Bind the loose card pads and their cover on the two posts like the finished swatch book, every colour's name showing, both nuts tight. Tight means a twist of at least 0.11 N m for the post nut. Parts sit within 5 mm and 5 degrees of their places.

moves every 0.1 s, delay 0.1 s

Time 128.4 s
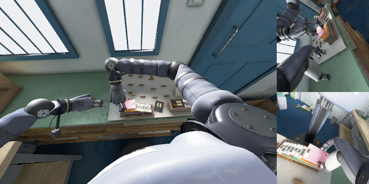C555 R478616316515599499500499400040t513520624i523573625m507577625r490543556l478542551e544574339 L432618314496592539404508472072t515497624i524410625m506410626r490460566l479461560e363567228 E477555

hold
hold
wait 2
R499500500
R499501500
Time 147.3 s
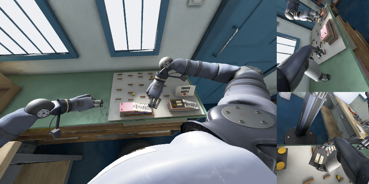C555 R521618323502600499442501418060t514510625i523584626m506587625r490543556l478541551e604565318 L432618314496592539404508472072t515497624i524410625m506410626r490460566l479461560e363568228 E477555

R451490491502531497500e480504516
R450494491502532498500e474504518
R449496491503531498500
R451496491503530498500
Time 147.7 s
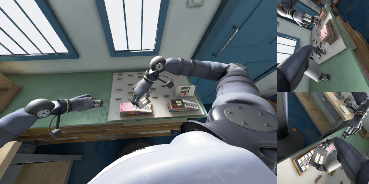C555 R500613320506600500413506451060t514510625i523584626m506587625r490543556l478541551e595567325 L432619314496592539404508472072t515497624i524410625m506410626r490460566l479461560e363568228 E477555

R454495492503529499500
R465498493503522499500
R477501496502515499500
R488506498501509500500
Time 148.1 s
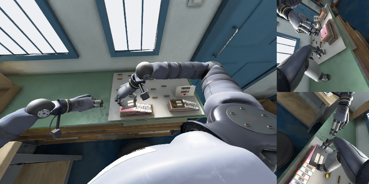C555 R482611317510600500401510489060t514510625i523584626m506587625r490543556l478541551e579571333 L432619314496592539404508472072t515497624i524410625m506410626r490460566l479461560e363568228 E477555

R495510499
R499508499
hold
hold
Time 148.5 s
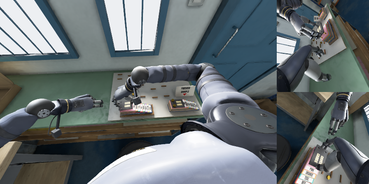C555 R478614316510600500401510497060t514510625i523584626m506587625r490543556l478541551e575573334 L432619314496592539404508472072t515497624i524410625m506410626r490460566l479461560e363568228 E477555

hold
R500501501501500500500
R500502502
R501503502
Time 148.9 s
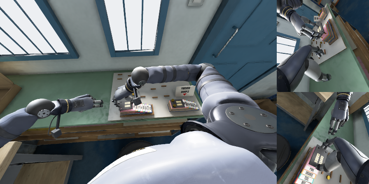C555 R478615316510600501401510497060t514510625i523584626m506587625r490543556l478541551e575574334 L432619314496592539404508472072t515497624i524410625m506410626r490460566l479461560e363568228 E477555

R501504501
R500504500
R500505500
R500504500
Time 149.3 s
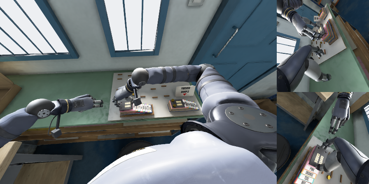C555 R478616317510600501401510497060t514510625i523584626m506587625r490543556l478541551e575574333 L432619314496592539404508472072t515497624i524410625m506410626r490460566l479461560e363568228 E477555

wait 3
R500500500
R499501500
R499502499501501500500
R499502499
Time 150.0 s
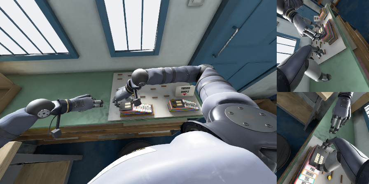C555 R478617317510600501401510498060t514510625i523584626m506587625r490543556l478541551e575575333 L432619314496592539404508472072t515497624i524410625m506410626r490460566l479461560e363568228 E477555

R499502500
R499502500
R500502500500499501500
R500502499
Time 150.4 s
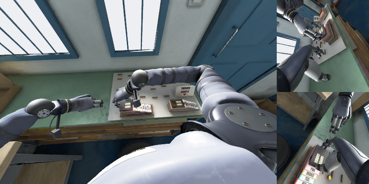C555 R478618317510600502400510498060t513509625i523583626m506586625r490543556l478541551e575575333 L432619314496592539404508472072t515497624i524410625m506410626r490460566l479461560e363568228 E477555

R501502499500500502500
R501503500499500503500
hold
hold
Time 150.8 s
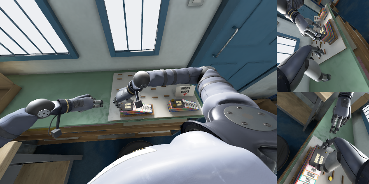C555 R478619317506600501400506498060t514510625i523583626m506587625r490543556l478541551e577576332 L432619314496592539404508472072t515497624i524410625m506410626r490460566l479461560e363568228 E477555

hold
R500501500500500502500
R501502500500501503500
R501502500500500503500
R501502500500500503500
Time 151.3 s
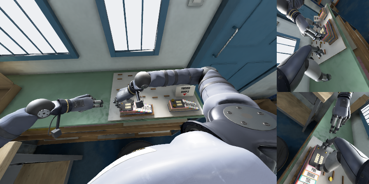C555 R478620317504600501400504498060t514510625i523583626m506587625r490543556l478541551e579577331 L432619314496592539404508472072t515497624i524410625m506410626r490460566l479461560e363568228 E477555

hold
R500501500
hold
hold
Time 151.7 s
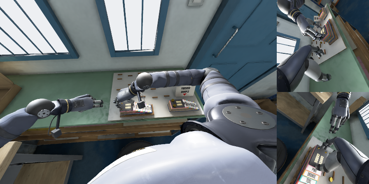C555 R478620317501600501400501498060t514510625i523583626m506586625r490543556l478541551e581577330 L432619314496592539404508472072t515497624i524410625m506410626r490460566l479461560e363568228 E477555

Rt504535493
Rt503525497i499491500m500489498r500499502l500500501
Rt502502501i500505501m500502500r500499504l500499503
Rt501487500i500515500m500512500r500497507l500499505
Rt501483499i500517499m500513500r500498507l500499504
Ri500515498r500499505
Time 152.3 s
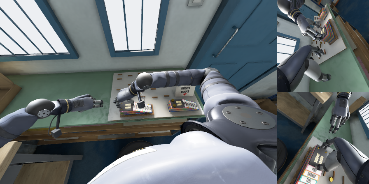C555 R478620317501600501400501498066t515508626i523588627m506590625r490541560l478540554e581577330 L432619314496592539404508472072t515497624i524410625m506410626r490460566l479461560e363568228 E477555

R500500500t500494499i500504499r500500502l500500502
Rt500499500r500500502
Ri500498500l501500502
Rl501499502
hold
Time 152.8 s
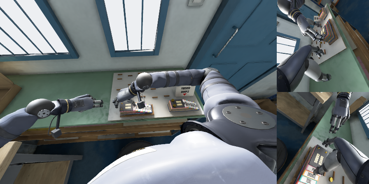C555 R478620317501600501400501498091t515494625i523599625m506600625r490540566l479540559e581577330 L432619314496592539404508472072t515497624i524410625m506410626r490460566l479461560e363568228 E477555

hold
R501498501
R504491504501500501500
R508484511503500503500
R516485524507500505500
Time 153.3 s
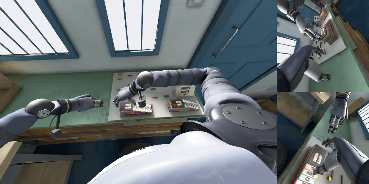C555 R480618318500600502400500498091t515494625i523599625m506600625r490540566l479539559e582576330 L432619314496592539404508472072t515497624i524410625m506410626r490460566l479461560e363568228 E477555

R525491536511500507500
R530495542512499507500
R532497545512499506500
R531499547510500504500
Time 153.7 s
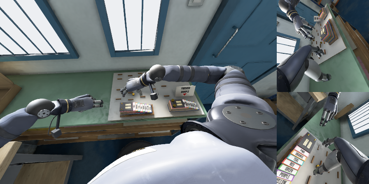C555 R490614334491598518400491497091t515494625i523599625m506600625r490540566l479539559e596569323 L432619314496592539404508472072t515497624i524410625m506410626r490460566l479461560e363568228 E477555

R530500547509500502500
R530500547507500500500
R531502547506501499500
R530506546505501498500
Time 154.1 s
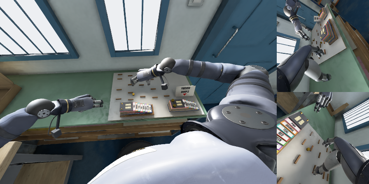C555 R504614355489595530401489496091t515494625i523599625m506600625r490540566l479539559e606563316 L432619314496592539404508472072t515497624i524410625m506410626r490460566l479461560e363568228 E477555

R529511545505500498500
R529514545505500498500
R529517545504500498500e497501503
R527520543504500498500
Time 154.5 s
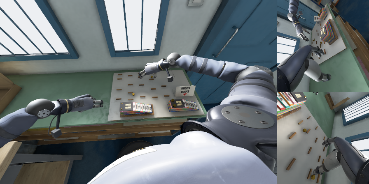C555 R517619375491593536400492496091t515494625i523599625m506600625r490540566l479539559e608562314 L432619314496592539404508472072t515497624i524410625m506410626r490460566l479461560e363568228 E477555

R525520540504500498500
R520518531503500498500
R514512521503500499500
R507506510
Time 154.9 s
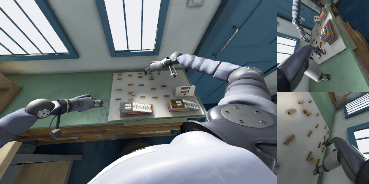C555 R527627390493591540400495495091t515494625i523599625m506600625r490540566l479539559e605565317 L432619314496592539404508472072t515497624i524410625m506410626r490460566l479461560e363568228 E477555

hold
hold
hold
hold
hold
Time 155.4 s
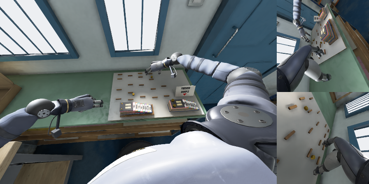C555 R528627392494591541400495495091t515494625i523599625m506600625r490540566l479539559e604566317 L432619314496592539404508472072t515497624i524410625m506410626r490460566l479461560e363568228 E477555

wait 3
R500504503493501498500t500507500i500490501m500492500
R500508506486501497500t500511500i500486501m500488500
R498512510480500497500t500510499i500488500m500488500
R498515511477500496500t500509499i500490499m500488500
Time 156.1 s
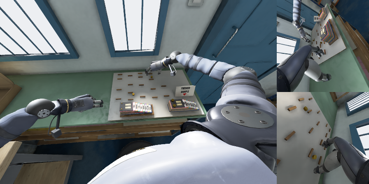C555 R528629393496595532400497496076t515501625i523590626m506593625r490540566l479539559e601567320 L432619314496592539404508472072t515497624i524410625m506410626r490460566l479461560e363568228 E477555

R498515510479500496500t500510500i500489500m500488500
R498514506484500497500t500512500i500488500m500488500
R499514503492500498500t500511500i500490500m500489500
R500513501t500510500m500495500
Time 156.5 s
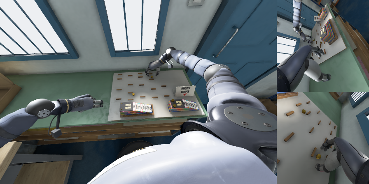C555 R528636395500600502400500497049t515513624i523576626m506577625r490540566l479539559e586572329 L432619314496592539404508472072t515497624i524410625m506410626r490460566l479461560e363568228 E477555

R501509500500500500500t500499500i500499500m500499500
Rt501508498i500494499m500495498r500500499l500500499
Rt500502500i500499500m500498500r500501500l500500501
Rt501509499i500496499m500496499r500500499l501500500
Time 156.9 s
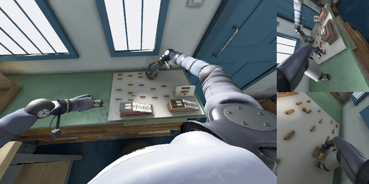C555 R528640396500600500400500496036t515520624i523570625m506571625r490540566l479539559e582573330 L432619314496592539404508472072t515497624i524410625m506410626r490460566l479461560e363568228 E477555

Rt500500501i500499501m500499501r499500500l500500501
Rt500503501i500497501m500496501
Rt499502501i500497501m500496501
Rt499505500i500494500m500495500
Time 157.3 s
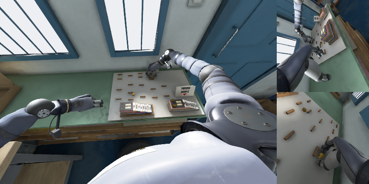C555 R528640396500600500400500497027t516525624i523567626m506568625r490540566l479539560e583573330 L432619314496592539404508472072t515497624i524410625m506410626r490460566l479461560e363568228 E477555

Rt500506500i500493500m500494500r501500500
Rt500505500i500493500m500494500
Rt500505500i500493500m500494500
Rt500501499i500496499m500494499
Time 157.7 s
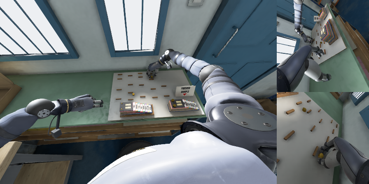C555 R528640396500600500400500497014t515531625i524560626m506560626r490540566l478539560e583573330 L432619314496592539404508472072t515497624i524410625m506410626r490460566l479461560e363568228 E477555

Rt500505499i500496499m500498499
Rt501512497i499495498m500497498r500500498l501500498
Rt502519494i498492497m499495497r500500497l501500497
Rt502519493i498491496m499493496
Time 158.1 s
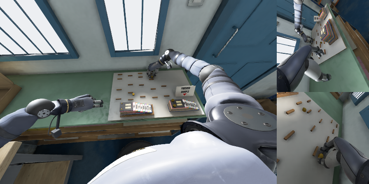C555 R528640396500600500400500497011t515532625i524557626m507558625r490540566l479539559e583573330 L432619314496592539404508472072t515497624i524410625m506410626r490460566l479461560e363568228 E477555

Ri498489496m499492496r500500497l501500497
R499498499r500500497
R497490495500497500500t502517495m500492497l500500498
R492481489500493500500r500500497l500500498e506489501
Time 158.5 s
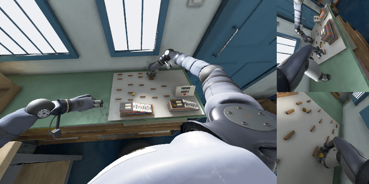C555 R528639395500600500400500497009t515534624i524558626m505558625r491540562l479539556e583573330 L432619314496592539404508472072t515497624i524410625m506410626r490460566l479461560e363568228 E477555

R482480477500485500500
R472483465499477500500r499501497l500501498
R467486458499472500500
R466487456500471500500
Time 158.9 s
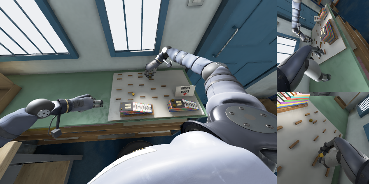C555 R520632386500600500403500475009t515534624i525557626m506557625r491540559l479540553e584570331 L432619314496592539404508472072t515497624i524410625m506410626r490460566l479461560e363568228 E477555

R466487455500471500500t503518494r500501499l500501498e487498507
R465486455499471500500e483498508
R465486455499470500500e478498510
R465487455499470500500i497488496r500501499l500501499e474500510
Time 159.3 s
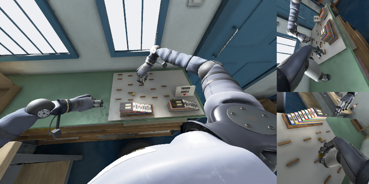C555 R505626367500600501422501437009t515534624i525557626m506557625r490541557l478541551e579570333 L432619314496592539404508472072t515497624i524410625m506410626r490460566l479461560e363568228 E477555

R465487455499471500500e471500510
R466487455499471500500e466500510
R466487455499470500500e462500509
R466487456500471500500e458499508
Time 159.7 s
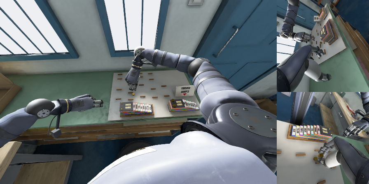C555 R490621348500600500457500409009t515534624i524557626m506557625r490542556l478542550e567569338 L432618314496592539404508472072t515497624i524410625m506410626r490460566l479461560e363568228 E477555

R466487456500471500500e454498506
R467488457499472500500e453498503
R473490465499477501500
R480494474500483500500
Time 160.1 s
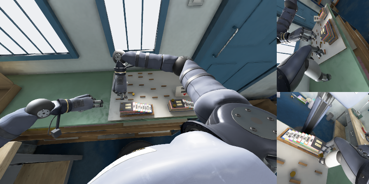C555 R475615329500600500500500400009t515534624i524557626m506557625r490542556l478542550e548568341 L432618314496592539404508472072t515497624i524410625m506410626r490460566l479461560e363568228 E477555

R488498483500489500500
R493501490499494500500
R497502496
R499501499
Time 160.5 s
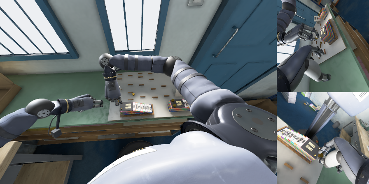C555 R469614321500600500519500402009t515534624i524557626m506557625r490542556l478542550e538569340 L432619314496592539404508472072t515497624i524410625m506410626r490460566l479461560e363568228 E477555

hold
hold
R501500500
R503502500
R504503501500499500500
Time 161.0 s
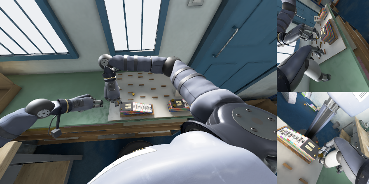C555 R469614321500600499519499402009t515534624i524557626m506557625r490542556l478542550e537569340 L432619314496592539404508472072t515497624i524410625m506410626r490460566l479461560e363568228 E477555

R504503501
R504503501
R504504500t504518494i497487495m500493497r500501500
R504504500500500499500
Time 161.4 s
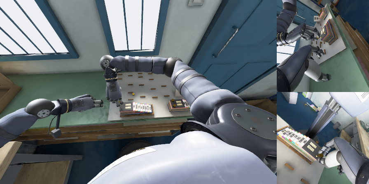C555 R470616321500600499520499402009t515534624i524557626m506557625r490542556l478542550e539570340 L432619314496592539404508472072t515497624i524410625m506410626r490460566l479461560e363568228 E477555

R503504500
R502504500
R501505500
R501505500
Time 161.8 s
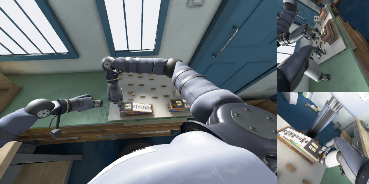C555 R472618321501600499520499402009t516534625i524557626m506557625r490543556l478542550e540570340 L432619314496592539404508472072t515497624i524410625m506410626r490460566l479461560e363568228 E477555

R500505500
R500504500
hold
hold
R500502500500509500500t502518494m500495498
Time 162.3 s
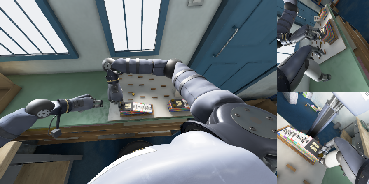C555 R472619321501600499520499402009t516533625i525557626m506557625r490543556l478542550e540571340 L432619314496592539404508472072t515497624i524410625m506410626r490460566l479461560e363568228 E477555

R500502500500520500500e518501501
R500502500500536500500
R500502500500548500500
R501502500500554500500
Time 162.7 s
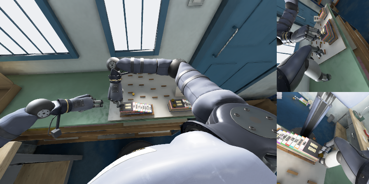C555 R472619321501600499491500400009t516533625i525557626m506557625r490543556l478542550e547572340 L432619314496592539404508472072t515497624i524410625m506410626r490460566l479461560e363568228 E477555

R501502500500555501500e550502492
R501502500500553501500
R500502500499550501500
R500502499499548500500e528504490
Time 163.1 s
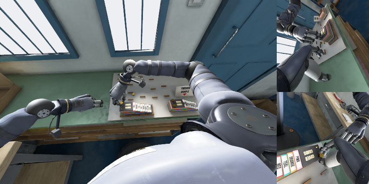C555 R472620321500600500423500436009t515533624i525557626m506557625r490543556l478542550e567573337 L432619314496592539404508472072t515497624i524410625m506410626r490460566l479461560e363568228 E477555

R500502499500547500500e519522485
R500502499500547500500e509536481
R500502499500549500500
R500502499500551500500
